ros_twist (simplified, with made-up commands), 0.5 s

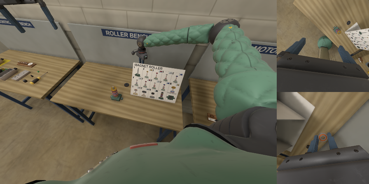R 864 -291 170, 0 -1 -100, 95 31 0, 30. L 686 236 590, 0 0 -100, 0 -100 0, 110. Base. Head -18 53. Camera 137 -23 736, 57 -19 -80, -31 -95 0

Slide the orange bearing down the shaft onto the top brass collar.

right_twist: {linear: {x: -0.023, y: 0.206, z: 0.105}, angular: {x: 0.00, y: 0.00, z: 0.00}}
right_gripper: {position: 0.001}
left_twist: {linear: {x: 0.000, y: 0.001, z: 0.000}, angular: {x: 0.00, y: 0.00, z: 0.00}}
left_gripper: {position: 0.110}
cmd_vel: {linear: {x: 0.000, y: 0.000}, angular: {z: 0.000}}
head: {pan: 0.00, tilt: 0.00}
